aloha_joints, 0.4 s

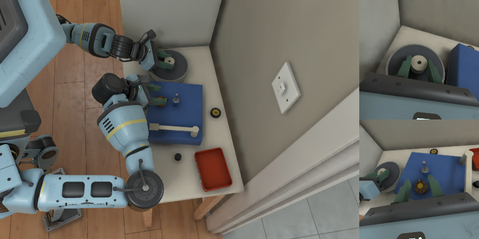R joints 113 34 -81 122 -148 98 87, 572 -127 112, 78 -9 -61, -11 -99 1, 45. L joints 89 17 -59 90 -161 64 44, 697 24 47, 79 -26 -55, -32 -95 0, 38. Torso joints 328. Base. Camera 301 -576 984, 29 35 -89, 86 -50 9
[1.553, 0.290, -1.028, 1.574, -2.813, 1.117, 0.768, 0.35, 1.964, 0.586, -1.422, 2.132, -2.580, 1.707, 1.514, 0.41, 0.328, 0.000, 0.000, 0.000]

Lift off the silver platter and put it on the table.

[1.553, 0.290, -1.028, 1.576, -2.813, 1.118, 0.768, 0.52, 1.944, 0.582, -1.436, 2.124, -2.607, 1.695, 1.521, 0.28, 0.328, 0.000, 0.000, 0.000]
